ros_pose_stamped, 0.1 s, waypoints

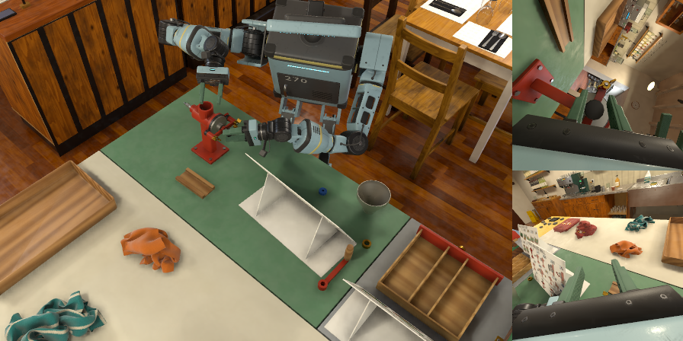R 508 -285 365, 90 16 -40, 17 -99 0, 50. L 494 -234 188, 23 -96 -18, 25 -13 96, 36. Base. Camera 1703 203 1501, -62 -17 -76, -26 97 0
right_pose: {position: {x: 0.5081, y: -0.2848, z: 0.3647}, orientation: {x: -0.834, y: -0.071, z: -0.545, w: 0.049}}
right_gripper: {position: 0.0498}
left_pose: {position: {x: 0.4939, y: -0.2343, z: 0.1877}, orientation: {x: 0.751, y: 0.170, z: 0.006, w: 0.639}}
left_gripper: {position: 0.0355}
base: {forward: 0.0000, left: 0.0000, turn_left: 0.000}

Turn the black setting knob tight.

right_pose: {position: {x: 0.5074, y: -0.2840, z: 0.3651}, orientation: {x: -0.836, y: -0.070, z: -0.542, w: 0.052}}
left_pose: {position: {x: 0.4806, y: -0.2275, z: 0.1817}, orientation: {x: 0.748, y: 0.164, z: 0.004, w: 0.643}}
left_gripper: {position: 0.0353}
base: {forward: -0.0002, left: -0.0005, turn_left: 0.000}
